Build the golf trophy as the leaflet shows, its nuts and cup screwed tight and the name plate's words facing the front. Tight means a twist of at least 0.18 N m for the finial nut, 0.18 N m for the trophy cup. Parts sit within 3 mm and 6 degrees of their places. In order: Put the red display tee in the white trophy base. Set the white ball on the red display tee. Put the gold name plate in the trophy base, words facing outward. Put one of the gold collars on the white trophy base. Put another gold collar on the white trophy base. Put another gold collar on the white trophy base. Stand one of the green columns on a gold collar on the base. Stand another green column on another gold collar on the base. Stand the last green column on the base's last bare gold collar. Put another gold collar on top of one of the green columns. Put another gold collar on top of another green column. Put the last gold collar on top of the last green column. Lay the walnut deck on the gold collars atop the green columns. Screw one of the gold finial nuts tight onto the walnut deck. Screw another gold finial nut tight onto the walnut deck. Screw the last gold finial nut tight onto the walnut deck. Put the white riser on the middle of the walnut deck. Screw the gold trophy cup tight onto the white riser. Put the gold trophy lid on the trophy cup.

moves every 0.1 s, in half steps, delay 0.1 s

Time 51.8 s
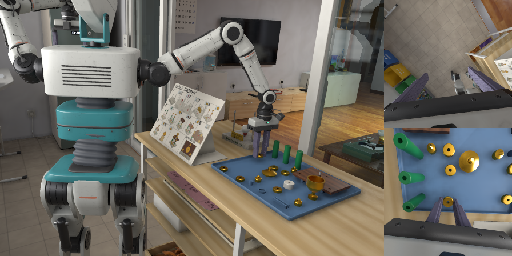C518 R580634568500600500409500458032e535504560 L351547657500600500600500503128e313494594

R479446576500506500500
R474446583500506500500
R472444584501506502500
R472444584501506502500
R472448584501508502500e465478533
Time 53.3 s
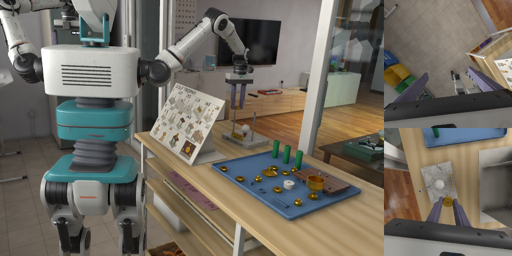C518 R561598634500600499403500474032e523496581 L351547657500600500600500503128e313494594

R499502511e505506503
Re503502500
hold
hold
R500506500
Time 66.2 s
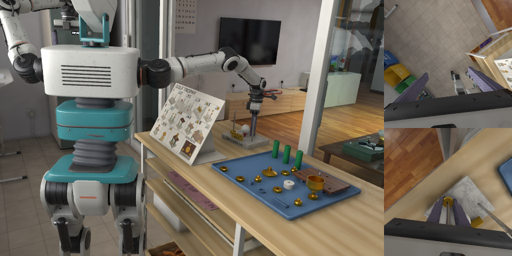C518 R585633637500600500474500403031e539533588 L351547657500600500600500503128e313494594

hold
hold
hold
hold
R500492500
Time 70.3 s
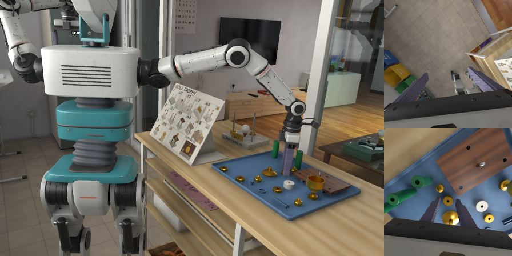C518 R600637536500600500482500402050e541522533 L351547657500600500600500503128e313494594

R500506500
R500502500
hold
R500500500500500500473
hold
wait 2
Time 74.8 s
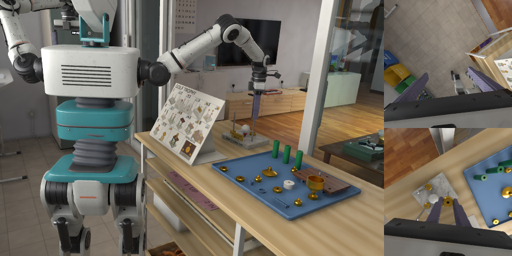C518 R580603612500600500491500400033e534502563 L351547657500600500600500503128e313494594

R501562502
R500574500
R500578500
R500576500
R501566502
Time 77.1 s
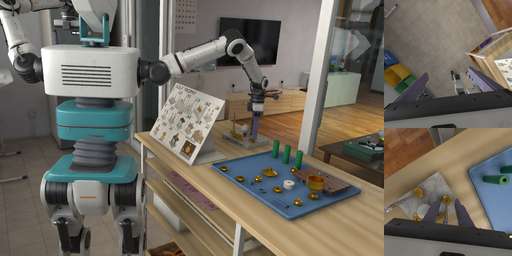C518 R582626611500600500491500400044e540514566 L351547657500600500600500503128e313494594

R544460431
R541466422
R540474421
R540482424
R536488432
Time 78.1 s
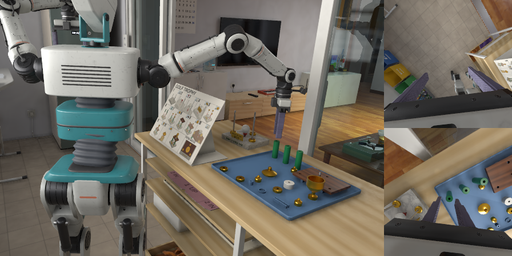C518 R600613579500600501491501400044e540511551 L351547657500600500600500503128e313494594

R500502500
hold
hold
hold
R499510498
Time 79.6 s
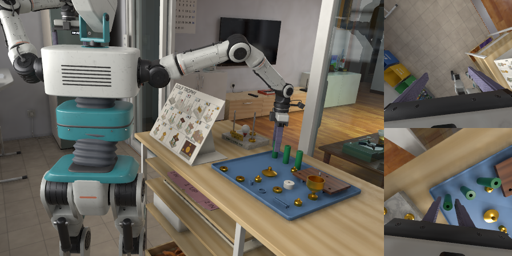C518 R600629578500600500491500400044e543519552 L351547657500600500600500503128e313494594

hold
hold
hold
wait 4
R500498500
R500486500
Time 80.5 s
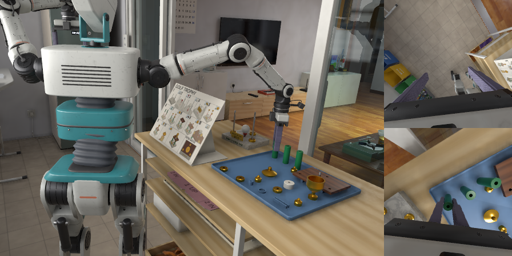C518 R600629578500600500491500400025e543519552 L351547657500600500600500503128e313494594

R498472501500500500504
R489454512
R476442524
R459438538
R444438551
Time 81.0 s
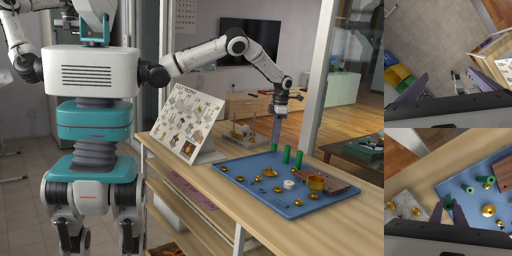C518 R597619581500600500491500400025e540512552 L351547657500600500600500503128e313494594

R438440556
R437442559
R439444561
R441444564
R445448571
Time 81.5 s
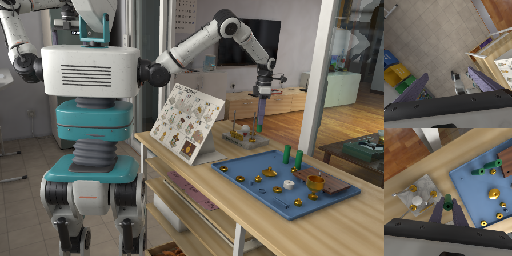C518 R581602596501600500491500400025e530497556 L351547657500600500600500503128e313494594

R450454577
R457464585e495500528
R462472591e511516525
R465482591e512520535
R468488588e503516550
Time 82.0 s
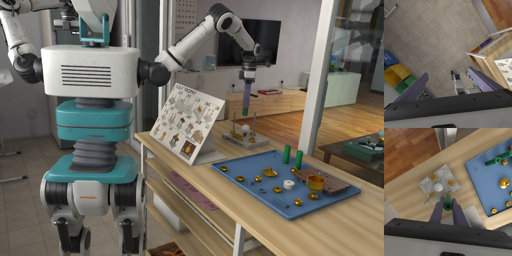C518 R568591619500600500491500400025e526493564 L351547657500600500600500503128e313494594

R472494574
R477498559
R486500541
R491500523
R496502511
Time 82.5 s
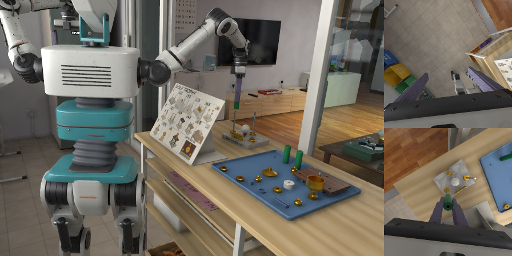C518 R561589638500600500491500400025e526497576 L351547657500600500600500503128e313494594

hold
hold
hold
R499506498
R499510498
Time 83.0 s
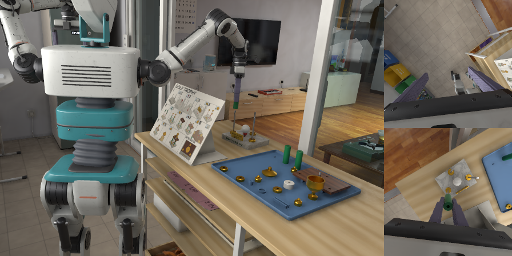C518 R561590639500600500491500400025e526497577 L351547657500600500600500503128e313494594

R502510499
R502508499
R500508500
R500508500
R500512500
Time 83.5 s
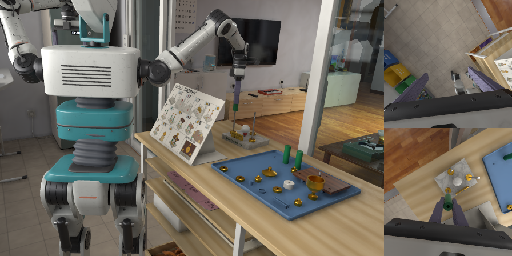C518 R560592639500600500491500400025e526498578 L351547657500600500600500503128e313494594

R500520500
R500538500
R500554500
R500568500
R500574500
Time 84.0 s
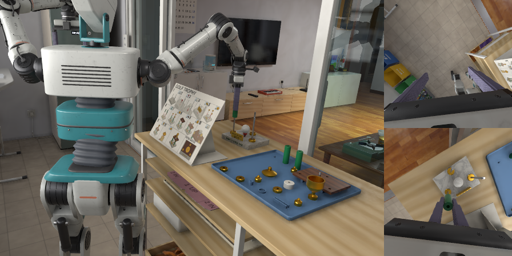C518 R561603639500600500491500400025e528501579 L351547657500600500600500503128e313494594

R500570500
R500560500
R500542500
R500526500
R500514500
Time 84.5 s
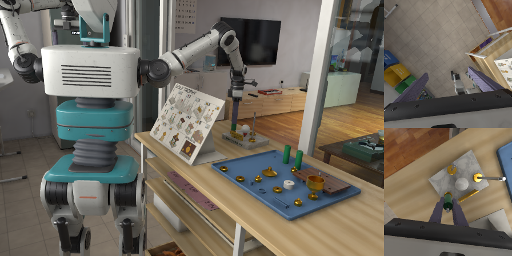C518 R560619639500600500491500400025e531509584 L351547657500600500600500503128e313494594

R500508500
hold
hold
hold
R500502500500500500511
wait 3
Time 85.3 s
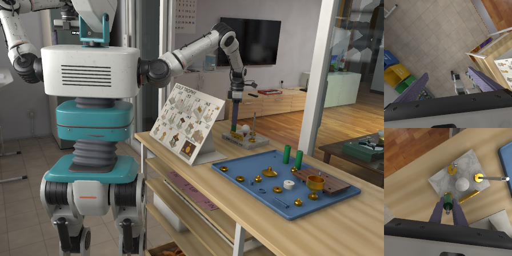C518 R560620639500600500491500400025e532510585 L351547657500600500600500503128e313494594

hold
hold
R500492500
R500480500
R501460502
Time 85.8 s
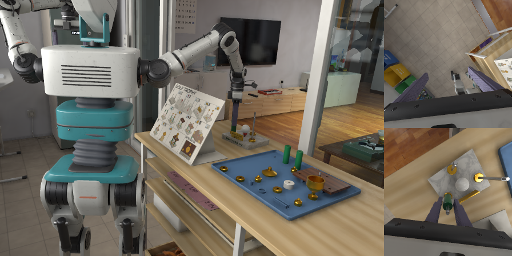C518 R560620639500600500491500400036e532509584 L351547657500600500600500503128e313494594

R504436502
R516422497
R535420486
R551438467
R560464444
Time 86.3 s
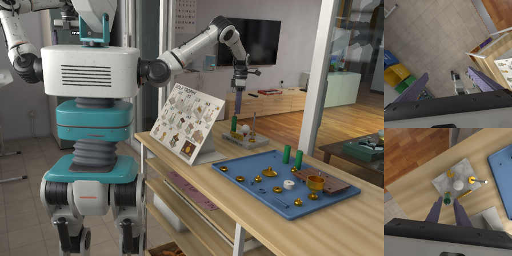C518 R565602638500600501491501400036e530503579 L351547657500600500600500503128e313494594

R561484424
R559496415
R555500413499500498504
R552504413
R551506412497500500506
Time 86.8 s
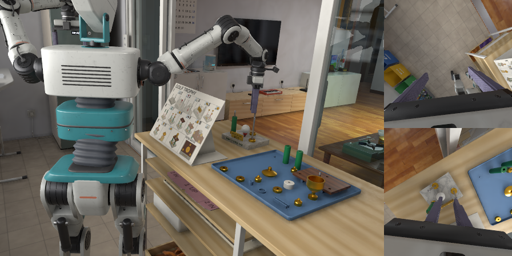C518 R581597617500600501491501400036e534503564 L351547657500600500600500503128e313494594

R549510410
R548512411
R546516413
R546518413
R549522413
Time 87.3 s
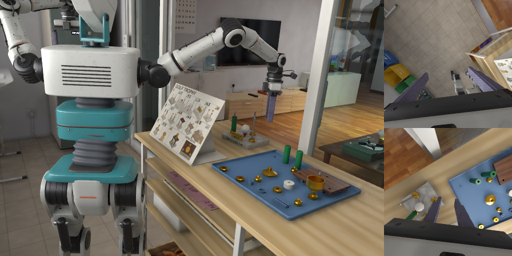C518 R593600595500600500491500400042e537506552 L351547657500600500600500503128e313494594

R546528416
R544532420
R538532431
R530532446
R521528463
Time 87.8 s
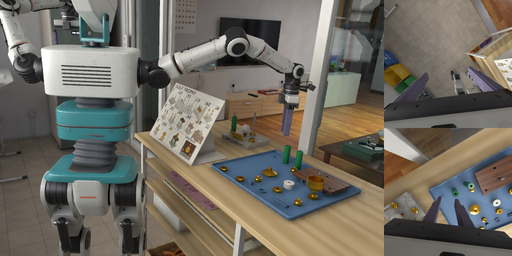C518 R605607571500600500491500400042e540514545 L351547657500600500600500503128e313494594

R511522480
R503514492
R502508499
hold
hold
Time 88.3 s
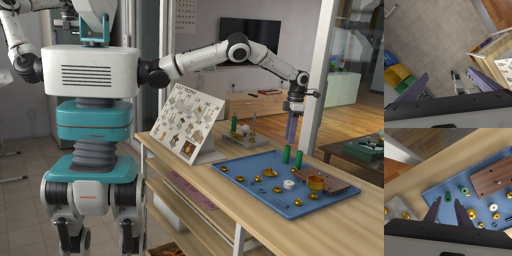C518 R609613564500600500491500400042e542518544 L351547657500600500600500503128e313494594

hold
R497508500
R497522500
R498536501
R500546500
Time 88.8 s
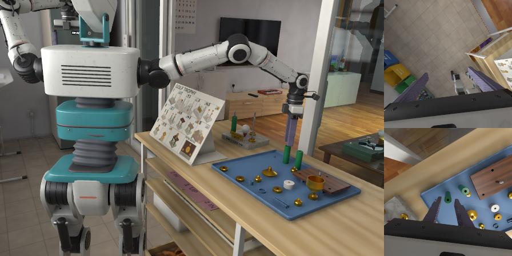C518 R608616564500600500491499400042e543519545 L351547657500600500600500503128e313494594

R500550500
R500546500
R500532500
R502516499
R500506500
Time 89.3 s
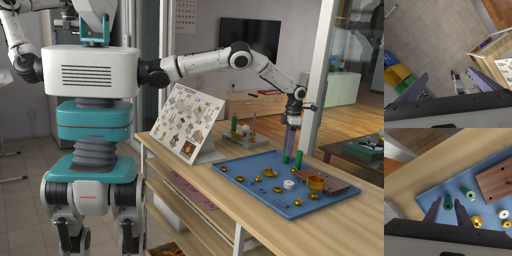C518 R608628564500600500491500400042e545525546 L351547657500600500600500503128e313494594

hold
hold
R500500500502500499476
hold
hold
hold
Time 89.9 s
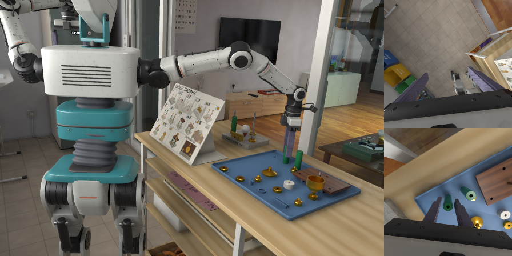C518 R608629564500600500491500400042e545525546 L351547657500600500600500503128e313494594

hold
hold
R500498500
R500486500500500500504
R500472503
R494456518
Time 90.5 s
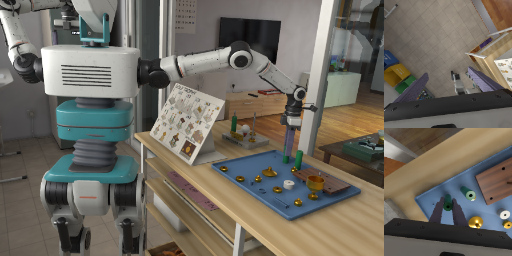C518 R608627564500600500491500400025e544524546 L351547657500600500600500503128e313494594

R486446536
R478446561
R474450580
R472454587
R473454589
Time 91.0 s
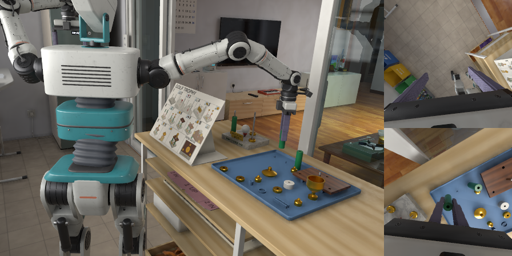C518 R604614577501600500491500400025e542516548 L351547657500600500600500503128e313494594

R473452589501500502500
R473450589
R474448586
R475446585
R473452589
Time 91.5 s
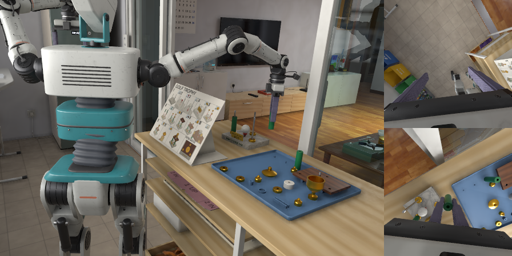C518 R597600602500600499491499400025e540512558 L351547657500600500600500503128e313494594

R470460591
R470468591
R471476589
R471488577
R477494562
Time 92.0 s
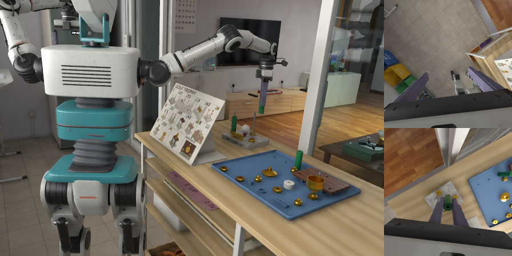C518 R589590627500600499491499400025e537512574 L351547657500600500600500503128e313494594

R486498541
R491502523
R496502511
hold
hold
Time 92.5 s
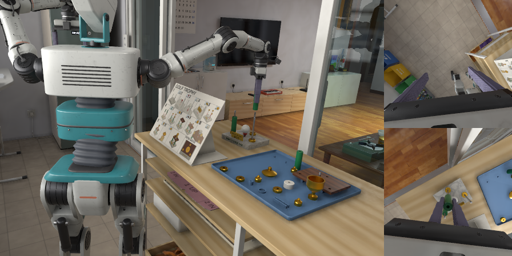C518 R585589637500600500491500400025e535513582 L351547657500600500600500503128e313494594

R501506502
R501510504
R501510504
R501510502
R500508500
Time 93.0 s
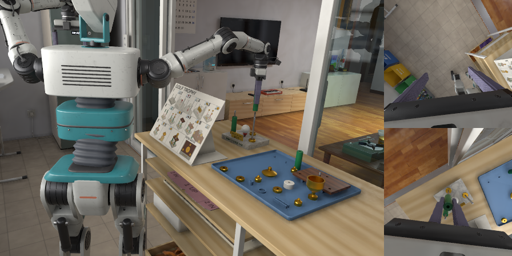C518 R586591638500600500491500400025e535514583 L351547657500600500600500503128e313494594

R499508498
R500512500
R500524500
R500548500
R500576500
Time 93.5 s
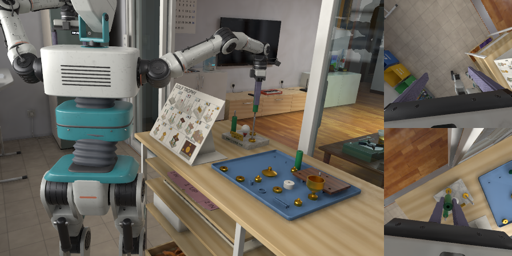C518 R586592638501600500491500400025e535515583 L351547657500600500600500503128e313494595

R502610499
R508512506500500503500
R512516508498500504500
hold
hold
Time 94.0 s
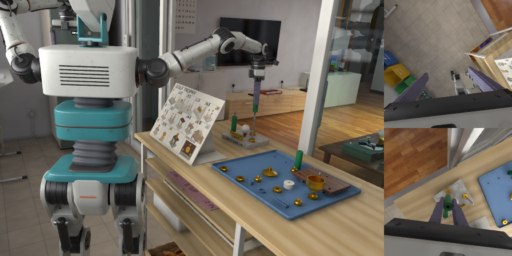C518 R586592638503600498491499400025e534515585 L351547657500600500600500503128e312494594

R503516497 L499496498
R503514497
hold
R503510497
R503508497
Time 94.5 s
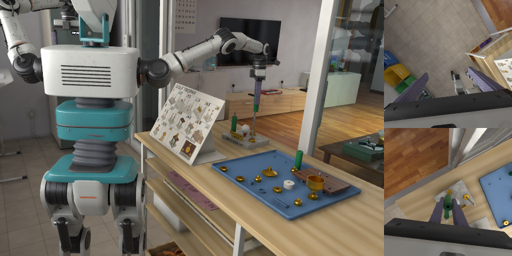C518 R587592639503600500491500400025e534515585 L351547657500600500600500503128e313494594

R503506497
R502504499
hold
R502498499500500500500
R500494497500500503500
R496488495
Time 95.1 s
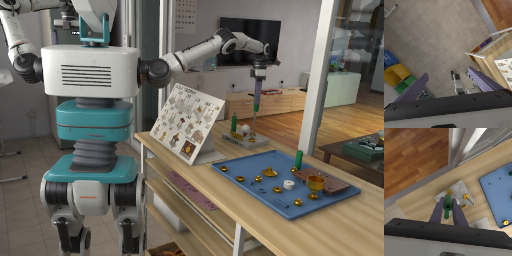C518 R587592639502600500491500400025e534515585 L351547657500600500600500503128e313494595

R495488494500500503500
R495492491
R497498490
hold
R500502497
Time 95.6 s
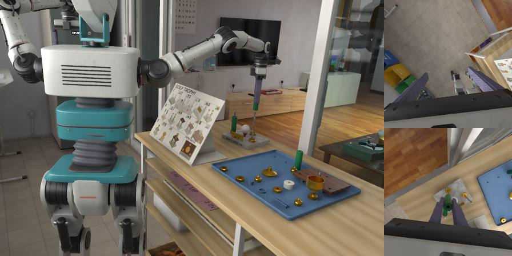C518 R586590637500600500491500400025e535513582 L352547657500600500600500503128e313494595

hold
R500502500
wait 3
R500504500
R500508500
R500508500
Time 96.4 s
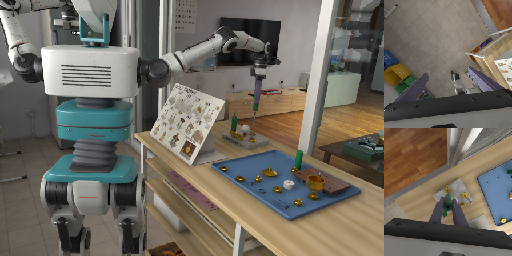C518 R586590637500600500491500400025e535513582 L352547657500600500600500503128e313494595

R500508500
R500508500
R500508500
R500512500
R500520500
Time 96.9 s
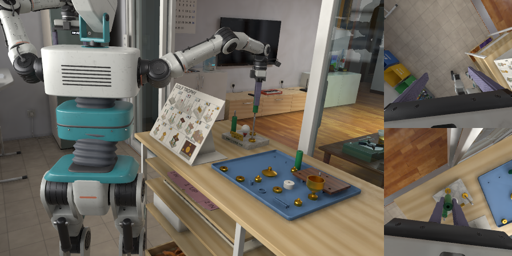C518 R586593637500600500491500400025e535514582 L352547657500600500600500503128e313494595

R500538500
R500556500
R500568500
R500572500501500502500
R500570500
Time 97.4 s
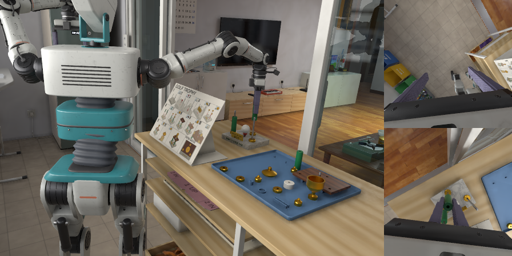C518 R586605637500600500491500400025e537518583 L352547657500600500600500503128e313494595

R500562500
R500542500
R500526500
R500514500
R500508500
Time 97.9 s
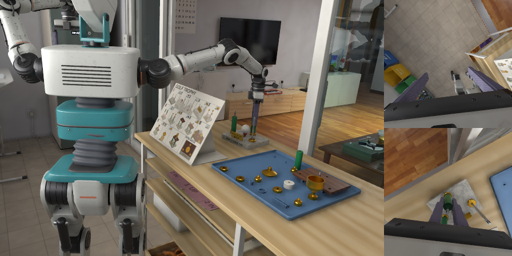C518 R586619637500600500491500400025e538525585 L352547657500600500600500503128e313494595

hold
hold
R500504500500500500511
hold
hold
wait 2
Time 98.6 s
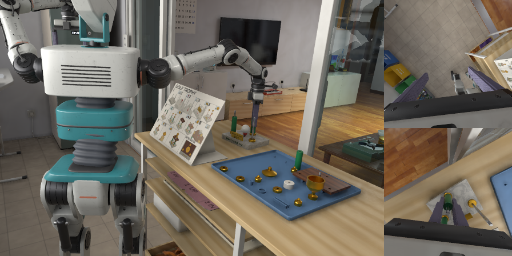C518 R586620637500600500491500400033e538525585 L351547657500600500600500503128e313494595

L500500500
R500496500
R500486500
R500470500
R500446500
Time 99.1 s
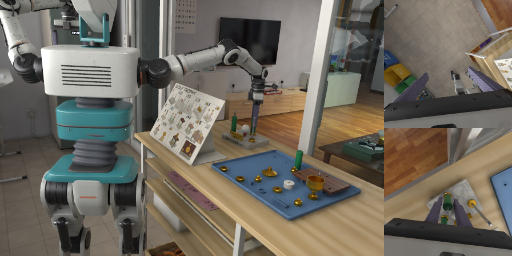C518 R586619637500600500491500400036e538525585 L351547657500600500600500503128e313494595

R502424499
R508416485
R515422466498498501500
R529456438498496501500
R539494416
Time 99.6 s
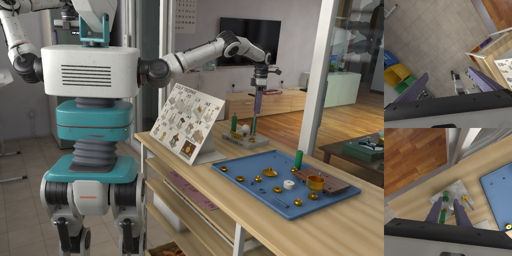C518 R587600633500600500492500400036e537516579 L351547657500600500600500503128e313494595

R538516406500498500500
R538522406499498498504
R537524405497496500500
R535522406498496501506
R535520406
